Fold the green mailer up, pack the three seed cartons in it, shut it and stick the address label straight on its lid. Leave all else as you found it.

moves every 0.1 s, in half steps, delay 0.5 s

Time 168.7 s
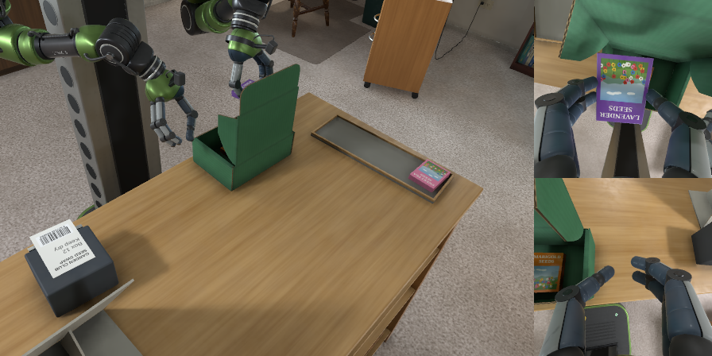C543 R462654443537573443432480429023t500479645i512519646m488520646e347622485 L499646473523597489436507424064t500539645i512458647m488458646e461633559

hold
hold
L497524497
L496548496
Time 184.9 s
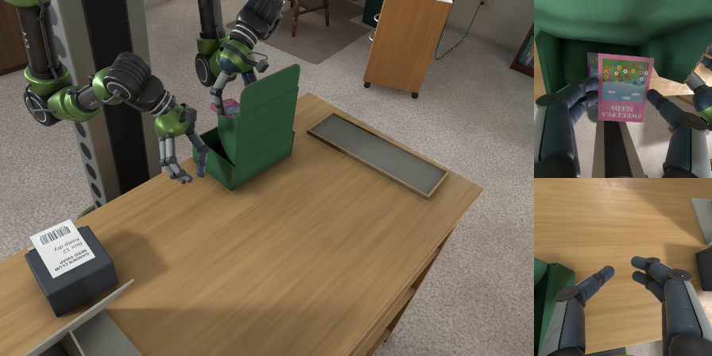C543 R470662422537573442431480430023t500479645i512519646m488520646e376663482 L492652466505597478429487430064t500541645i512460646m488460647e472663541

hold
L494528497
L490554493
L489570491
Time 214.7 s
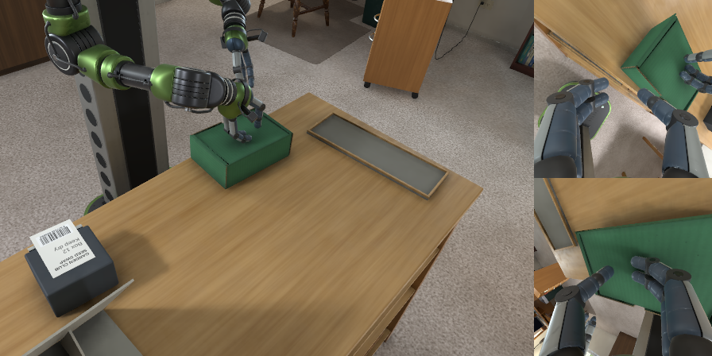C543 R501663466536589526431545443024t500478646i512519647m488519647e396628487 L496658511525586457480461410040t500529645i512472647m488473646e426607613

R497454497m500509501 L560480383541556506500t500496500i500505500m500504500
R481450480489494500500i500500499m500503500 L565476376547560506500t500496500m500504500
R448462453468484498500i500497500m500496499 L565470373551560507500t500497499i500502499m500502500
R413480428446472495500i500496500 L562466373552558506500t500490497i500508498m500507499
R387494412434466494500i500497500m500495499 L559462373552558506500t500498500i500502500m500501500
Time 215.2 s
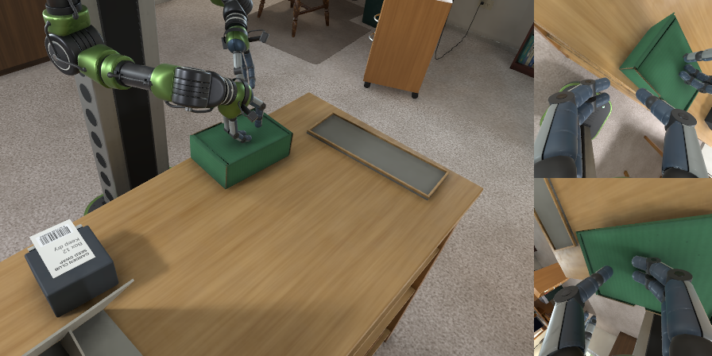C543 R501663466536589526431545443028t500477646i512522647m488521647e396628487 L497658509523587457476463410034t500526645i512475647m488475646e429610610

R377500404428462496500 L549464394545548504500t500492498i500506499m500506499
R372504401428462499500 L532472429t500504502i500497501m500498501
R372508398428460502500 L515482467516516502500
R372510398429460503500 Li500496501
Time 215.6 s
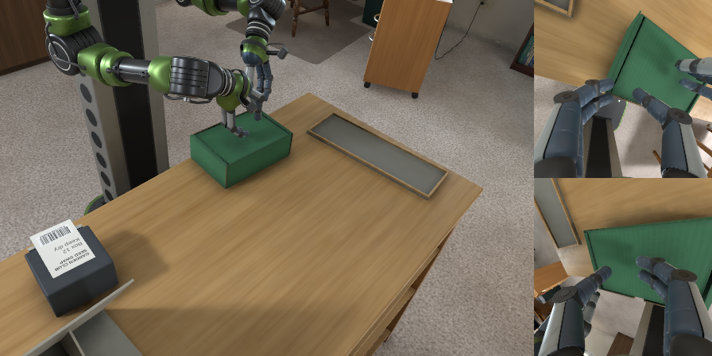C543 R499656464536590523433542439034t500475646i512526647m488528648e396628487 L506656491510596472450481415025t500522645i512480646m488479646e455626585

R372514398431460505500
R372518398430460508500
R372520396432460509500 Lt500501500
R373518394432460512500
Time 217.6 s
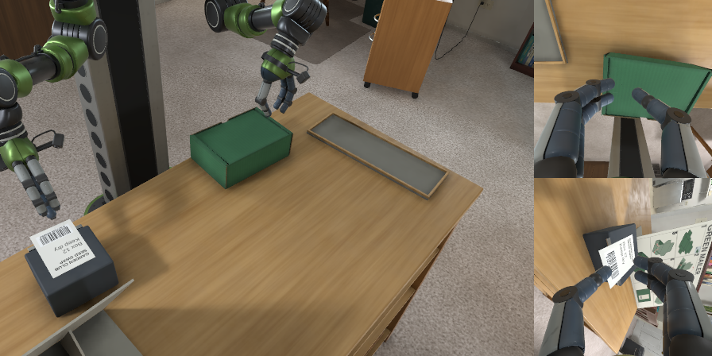C543 R405658387556551434530414459030t500475646i512523647m488523647e395628500 L514651473502600497428500431024t500521646i512480646m488480647e480626552

hold
R500498503 L497498503
hold
hold
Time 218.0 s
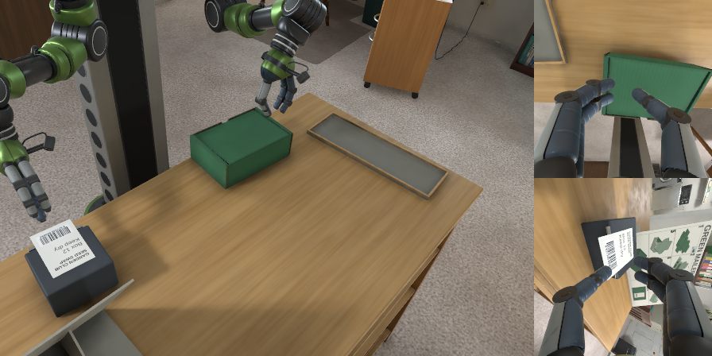C543 R403658386556550434532414461030t500475646i512523647m488523647e395628500 L514651473502600497428500431024t500521646i512480646m488480647e480626552

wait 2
R504518502
R508536500
R511546498
R513542493
R514528489
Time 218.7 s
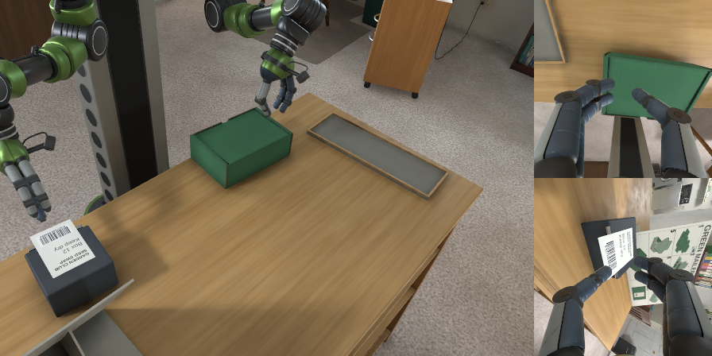C543 R404658386555550434532414461030t500475646i512523647m488523647e395628500 L514651473502600497428500431024t500521646i512480646m488480647e480626553

R515516483
R518504481
R519500479
hold
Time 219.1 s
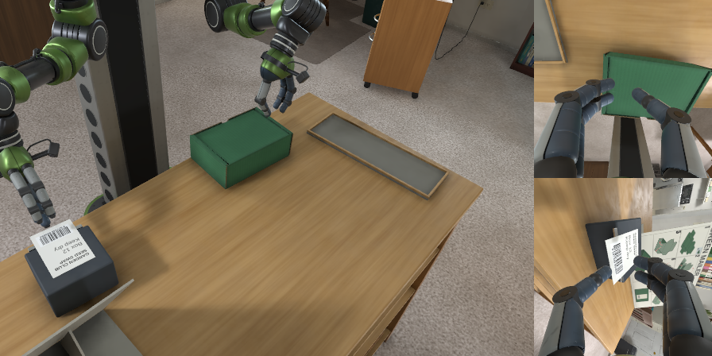C543 R405662386555550434532414461030t500475646i512523647m488523647e395628501 L514651473502600497428500431024t500521646i512480646m488480647e480626553

R509496492497498500500
hold
R500498500
R499498501500500500500
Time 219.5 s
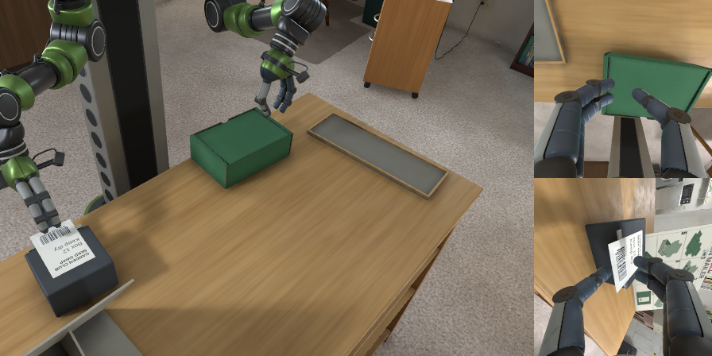C543 R408665383555550434532414461030t500475646i512523647m488523647e394628498 L514651473502600497428500431024t500521646i512480646m488480647e480626553

hold
hold
R498494504t500505500i500495500m500495500
R497492506t500506500i500494500m500494500
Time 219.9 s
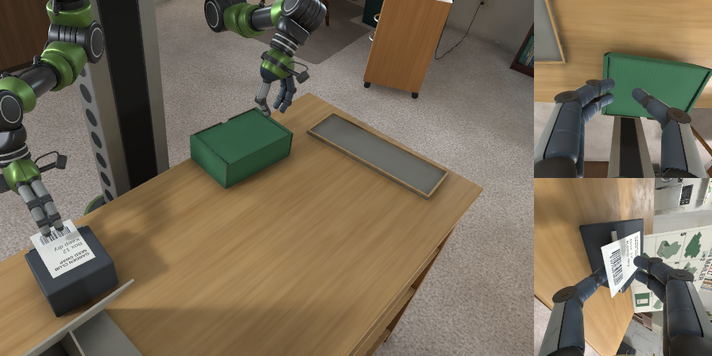C543 R409665381556550434532413462030t500475646i512523647m488523647e393628497 L514651473502600497428500431024t500521646i512480646m488480647e480626553

R498490504t500506500i500494500m500494500
R499490501t500506500i500494500m500494500
R501494499t500506500i500494500m500494500
Rt500506500i500494500m500494500
R503500500t500506500i500494500m500494500
R501502501t500506500i500494500m500494500
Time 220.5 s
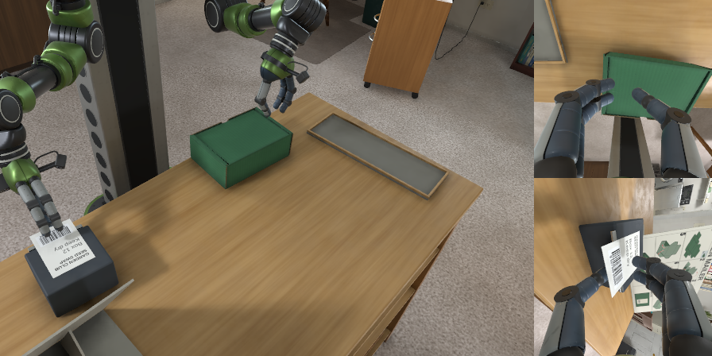C543 R409665382556550434532413462022t500480646i512519647m488519647e393628497 L514651473502600497428500431024t500521646i512480646m488480647e480626553

R501504501t500501499i500494499m500494499
R500504500t500502499i500497499m500496499
R500504500t500505498i500498499m500498499
Rt500506498i500498499m500498499
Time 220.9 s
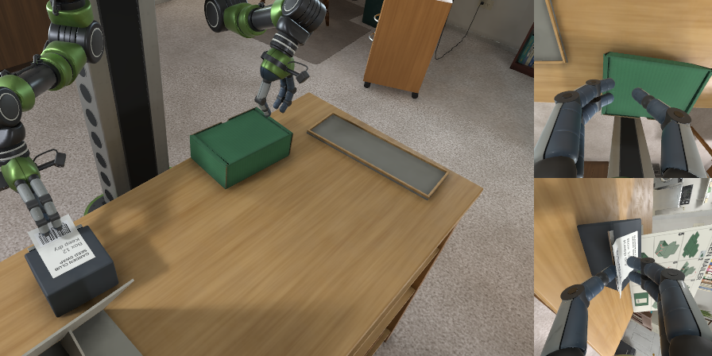C543 R409664381556550434532413462009t500487646i512512647m488513647e393628497 L514651473502600497428500431024t500521646i512480646m488480647e480626553

hold
hold
R501490499
R503482497
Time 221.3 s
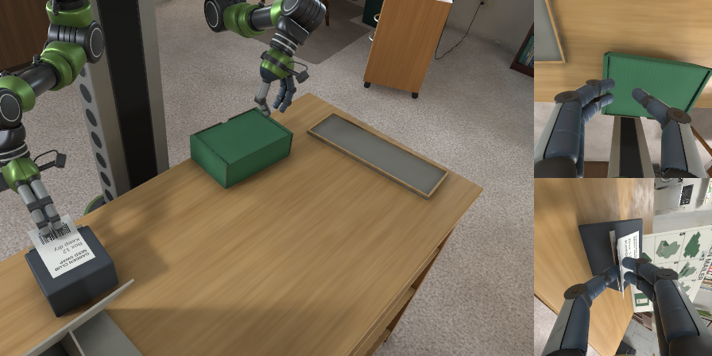C543 R409665381556550434532413462001t500489645i512507646m488507646e393628497 L514651473502600497428500431024t500521646i512480646m488480647e480626552

R506472495
R509464492
R512454489t500508497
R513446485
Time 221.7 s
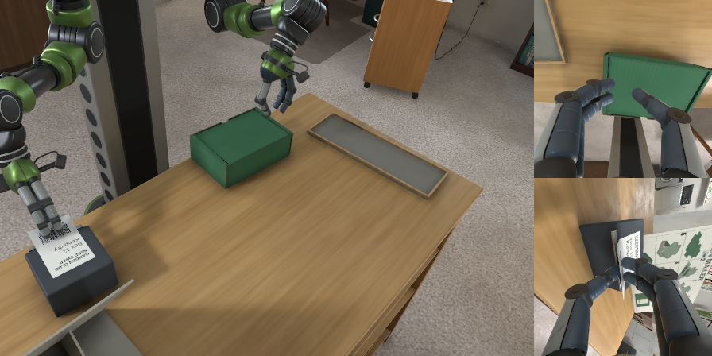C543 R409665381556550434532413462000t500490645i512506646m488506646e393628497 L514651473502600497428500431024t500521646i512480646m488480647e480626552

R513438485
R512430486
R510424493
R513424499t500505499i500496498m500496498
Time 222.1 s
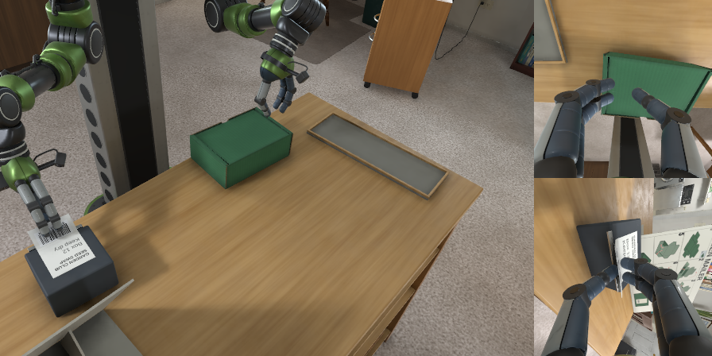C543 R409662381555551434532414461003t500485647i512505646m488506646e393628496 L514651473502600497428500431024t500521646i512480646m488480647e480626552

R539434518504502493500t500503499i500498499m500498499
R569448542507504488500
R597462562509506486500
R611472577507506488500
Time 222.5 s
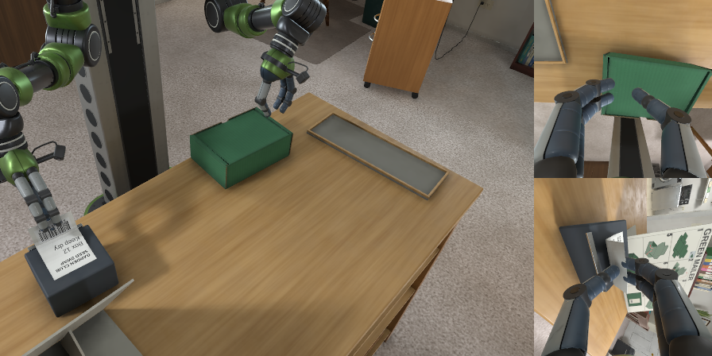C543 R411653378556550434532413462000t500491645i512507646m488507646e393628492 L514651473502600497428500431024t500521646i512480646m488480647e480626553

R615480584504506493500
R615486587501506499500 L500498503
R612490590497506506500
R610490591493504510500
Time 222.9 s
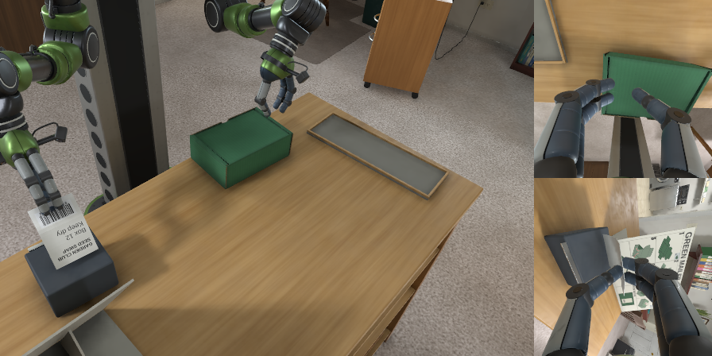C543 R416644379556550434530413460000t500492645i512506646m488507646e392628491 L514651473502600497428500431024t500521646i512480646m488480647e480626553

R606490595488504511500
R604488599484504512500
R599488605483506511500
R594490609483508508500
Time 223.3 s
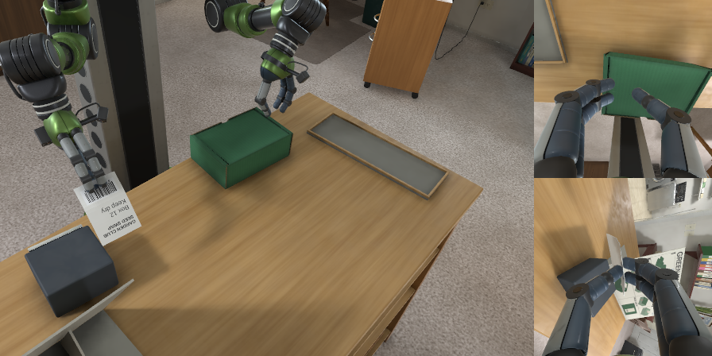C543 R433641391555549433525413456000t500492645i512506646m488507646e390628500 L514651473502600497428500431024t500521646i512480646m488480647e480626553

R588498615489512505500
R581506619494516505500
R575516621501518504500
R570524624504516504500
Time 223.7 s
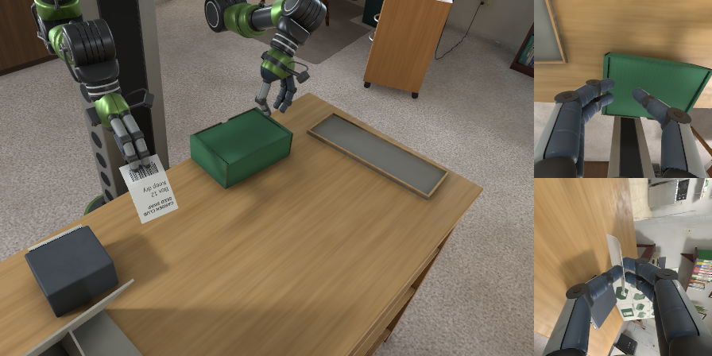C543 R452640406549549428529413460000t500492645i512506646m488507646e380626504 L514651473502600497428500431024t500521646i512480646m488480647e480626552

R564528627
R563528628501504499500
R560526628497494494500
R560520628493484490500
